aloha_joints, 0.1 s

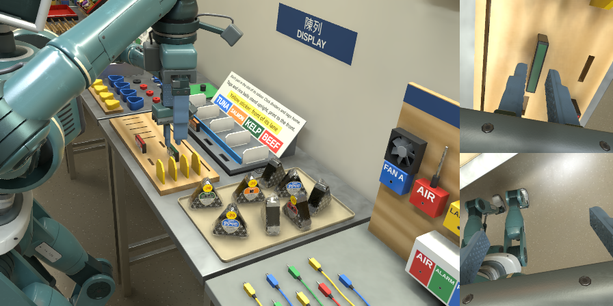R joints 165 58 -126 100 -49 115 -141, 324 -331 412, 0 0 -100, 0 -100 0, 110. L joints 79 51 -83 118 83 -92 -8, 396 191 72, 0 0 -100, -96 -26 0, 22. Torso joints 387. Base. Camera 229 -979 725, 24 83 -50, 97 -25 7
[1.374, 0.889, -1.448, 2.057, 1.444, -1.604, -0.145, 0.20, 2.881, 1.017, -2.191, 1.737, -0.864, 2.013, -2.470, 1.00, 0.387, 0.000, 0.000, 0.000]

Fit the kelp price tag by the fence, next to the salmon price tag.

[1.345, 0.886, -1.464, 2.049, 1.410, -1.578, -0.148, 0.20, 2.881, 1.017, -2.191, 1.737, -0.864, 2.013, -2.469, 1.00, 0.387, 0.000, 0.000, 0.000]
